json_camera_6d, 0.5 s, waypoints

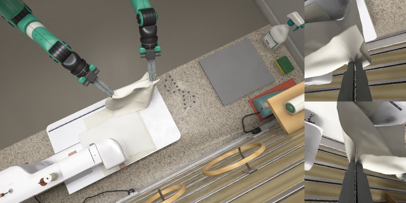R -175 -35 899, 60 57 56, 59 -79 17, 2. L 1 -101 924, 8 85 51, 99 -11 2, 2. Base. Camera 1944, 0 -21 -98
{"right": {"position": [-0.175, -0.035, 0.899], "rotation": [-0.536, -0.229, 0.813, 0.590, -0.790, 0.166], "gripper": 0.002}, "left": {"position": [0.001, -0.101, 0.924], "rotation": [-0.071, -0.508, 0.858, 0.994, -0.106, 0.019], "gripper": 0.002}, "base": [0.000, 0.000, 0.000]}

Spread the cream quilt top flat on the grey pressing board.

{"right": {"position": [-0.175, -0.035, 0.899], "rotation": [-0.536, -0.229, 0.813, 0.590, -0.790, 0.167], "gripper": 0.002}, "left": {"position": [0.001, -0.101, 0.924], "rotation": [-0.070, -0.508, 0.858, 0.994, -0.105, 0.019], "gripper": 0.004}, "base": [0.000, 0.120, 0.001]}
